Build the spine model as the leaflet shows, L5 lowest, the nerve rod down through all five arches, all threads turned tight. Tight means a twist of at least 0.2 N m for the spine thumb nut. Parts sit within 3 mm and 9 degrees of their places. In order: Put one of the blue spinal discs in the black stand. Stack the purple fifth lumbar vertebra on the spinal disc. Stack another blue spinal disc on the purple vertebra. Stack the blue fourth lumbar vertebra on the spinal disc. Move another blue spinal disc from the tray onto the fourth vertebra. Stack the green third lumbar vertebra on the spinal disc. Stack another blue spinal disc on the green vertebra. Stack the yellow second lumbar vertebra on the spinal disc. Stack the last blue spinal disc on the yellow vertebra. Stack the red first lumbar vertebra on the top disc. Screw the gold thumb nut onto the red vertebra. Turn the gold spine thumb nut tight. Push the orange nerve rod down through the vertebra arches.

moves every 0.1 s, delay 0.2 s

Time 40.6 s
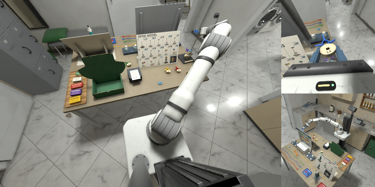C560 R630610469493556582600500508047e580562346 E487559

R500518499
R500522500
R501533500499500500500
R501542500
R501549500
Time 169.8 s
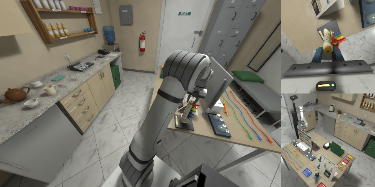C540 R593623372500600500585500447036e532530312 E448539

R500500500500442500500
R500500500500440500500
R500500500500440500500
R500500500500439500500
R500500500500439500500
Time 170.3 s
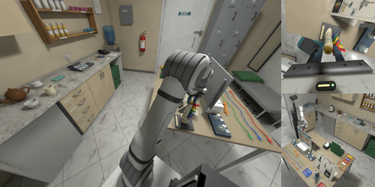C540 R594623372500600500596500527036e532530312 E448539

R500500500500439500500
R500500500500439500500
R500499500500439500500
R500499500499440499500
R500500500499440499500
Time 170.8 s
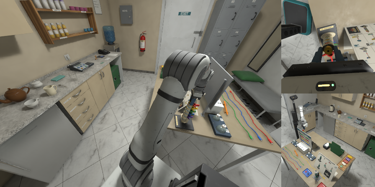C540 R594623372500600500533500594036e532530312 E448539

R499500500500439500500
R500500500500439500500
R500500500500439500500
R500500500499439500500
R500500501499439500500
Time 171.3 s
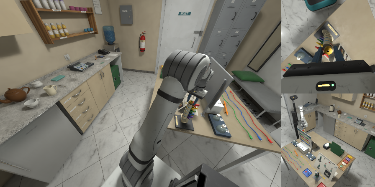C540 R593623372500600500427500568036e531530312 E448539

R500500500499440500500
R499500500500440500500
R500500500500439500500
R500499500500439500500
R500499500500439500500
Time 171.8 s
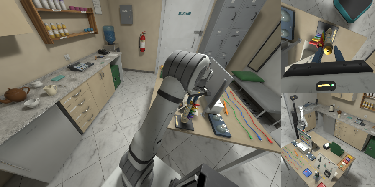C540 R593623372500600500405500470036e532530312 E448539

R500500500500440500500
R500500500500440499500
R500500500500439499500
R500500500500443500500
R500500500500463500500
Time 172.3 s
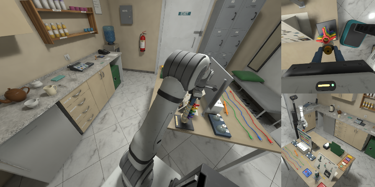C540 R593623372500600500479500402036e532530312 E448539

R500500500500485500464
hold
hold
R500500500500500500500
hold
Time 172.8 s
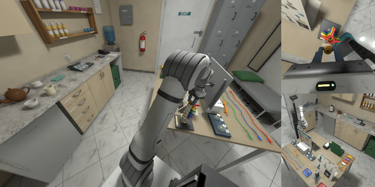C540 R593623372500600500523500403030e532530312 E448539

hold
R500500500500504500500
R500500500500523500500
R500500500500545500500
R500500500500558500500
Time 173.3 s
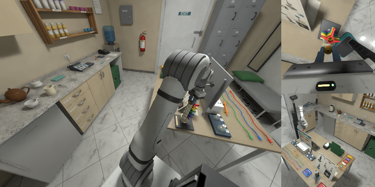C540 R593623372500600500521500402023e532530312 E448539

R500500500500561500500
R500500500500561500500
R500500499500561500500
R500500499501560500500
R500500499501560500500
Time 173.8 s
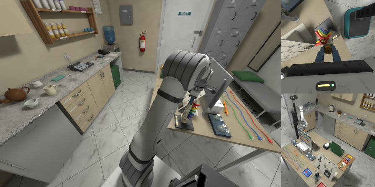C540 R593623372500600500427500431023e532530312 E448539

R500500499501561500500
R500500499500561500500
R500500499500561500500
R500500499501561500500
R499500499501561500500
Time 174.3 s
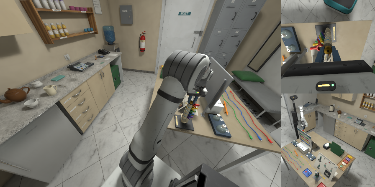C540 R594623372500600500402500519023e532530312 E448539

R499500499501561500500
R499500499500561500500
R499500499501561500500
R499500500501560500500
R499500500501560500500
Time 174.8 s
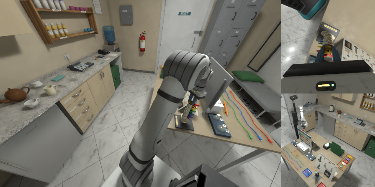C540 R594623372500600499469501595023e532530312 E448539

R499500500501561500500
R499500500501561500500
R499500500501561500500
R499500500501561500500
R499500500501561500500
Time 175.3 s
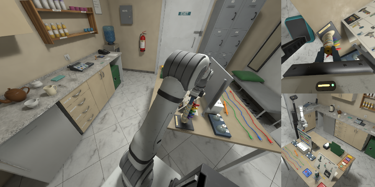C540 R593623372500600499575501567023e532530312 E448539

R500500500501561499500
R500500500501561499500
R500500500501557499500
R500500500501537499500
hold
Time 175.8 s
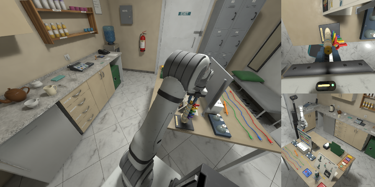C540 R593623372500600499595500468023e532530312 E448539

hold
R500500500500500500500
hold
hold
R500500500500500500513
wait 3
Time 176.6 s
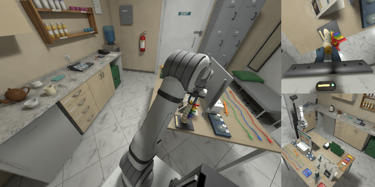C540 R593623372500600500585500447023e532530312 E448539

R500500500500487500500
R500499500500465500500
R500499500500447500500
R500500500500441500500
R500500500500440500500
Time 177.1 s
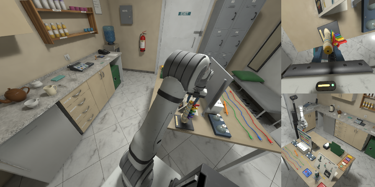C540 R593623372500600500594500466036e532530312 E448539

R500500500500439500500
R500500500500439500500
R500500500500439500500
R500500500499439500500
R500500500499439499500
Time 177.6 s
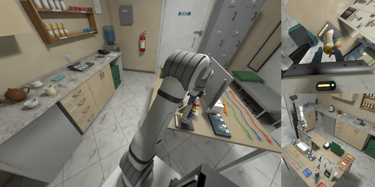C540 R593623372500600500577500564036e532530312 E448539

R500500500500440500500
R499499500500440500500
R500499500500439500500
R500500501500439500500
R500500500499439500500
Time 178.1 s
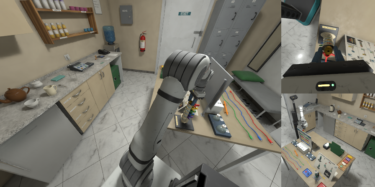C540 R594623372500600500492500600036e532530312 E448539

R500500500499439500500
R500500500500439500500
R500500500500440500500
R500500500500440500500
R500500500500439499500
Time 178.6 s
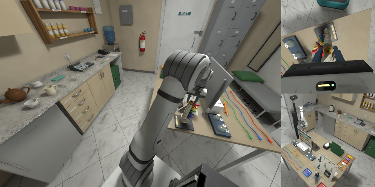C540 R593623372500600500405500532036e532530312 E448539

R500500500500439499500
R500500500499439500500
R500499500499439500500
R500500500500439500500
R499500500500440500500
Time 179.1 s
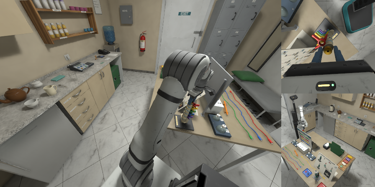C540 R594623372500600500426500433036e532530312 E448539

R500500500500440500500
R500500501500452500500
R500500500500474500500
R500499500500492500464
hold
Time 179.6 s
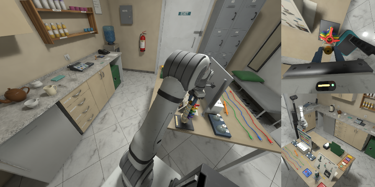C540 R593623372500600500516500401036e532530312 E448539

R500500500
hold
hold
hold
R499500500500513500500
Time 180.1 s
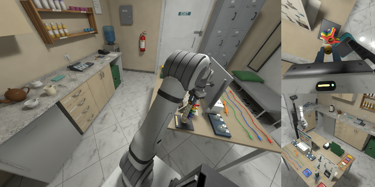C540 R594623372500600500523500403024e532530312 E448539

R499500500500535500500
R499500500500553500500
R499500500500560500500
R499500500500561500500
R499500500500561500500
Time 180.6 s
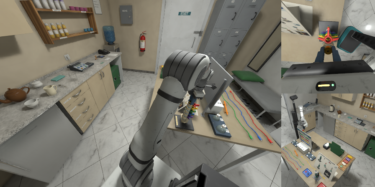C540 R593623372500600500483500401023e532530312 E448539

R500500500500561500500
R500500500501561500500
R500500500501561500500
R500500500500561500500
R500500500500561500500
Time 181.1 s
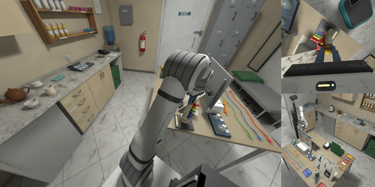C540 R594623372500600500406500467023e532530312 E448539

R500500500500561500500
R500500500500561500500
R500500500501561499500
R500500500501561499500
R500500500500561500500
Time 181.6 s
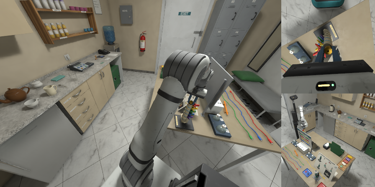C540 R593623372500600499425500566023e532530312 E448539

R500500500500561500500
R500500500501561500500
R500500500501561500500
R500500500501561500500
R500500500501561500500
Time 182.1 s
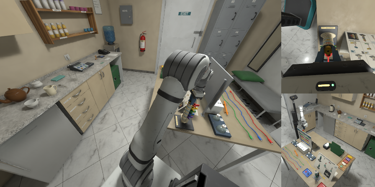C540 R593623372500600499520501598023e532530312 E448539

R500500500501561500500
R500500500501562500500
R500500499501562500500
R500500499501562500500
R500500499500561500500
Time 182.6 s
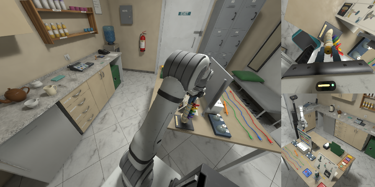C540 R593623372500600499595500531023e532530312 E448539

R500500499500549500500
R500500499500527500500
hold
hold
hold
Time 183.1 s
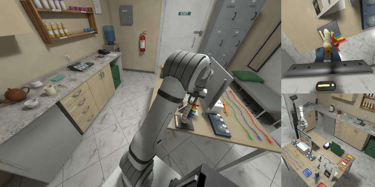C540 R594623372500600500586500449023e532530312 E448539

R500500499500501500513
hold
hold
hold
hold
hold
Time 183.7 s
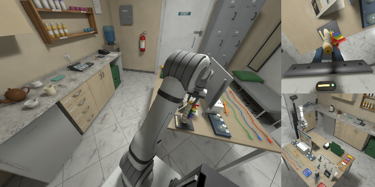C540 R594624372500600500585500447034e532530312 E448539

R500500501500488500500
R500500501500467500500
R499500500500450500500
R499500500500444500500
R500500500500456499500
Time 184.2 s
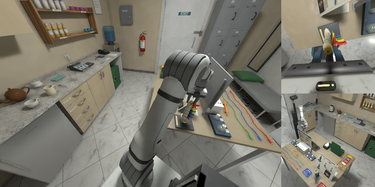C540 R594624372500600500593500464036e532530312 E448539

R500500500500477499500
R500500500500493500464
hold
hold
hold
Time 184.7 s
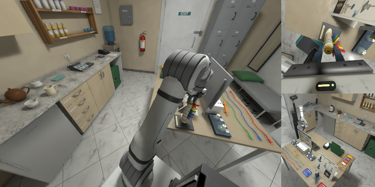C540 R593624372500600500597500523036e532530312 E448539

hold
hold
R500499500500512500500
R500499500500533500500
R500499500500550500500
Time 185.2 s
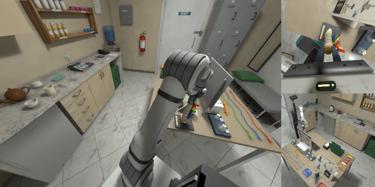C540 R593624372500600500597500522023e532530312 E448539

R500499500500556500500
R500499500500545500500
R500499500500525500500
hold
hold
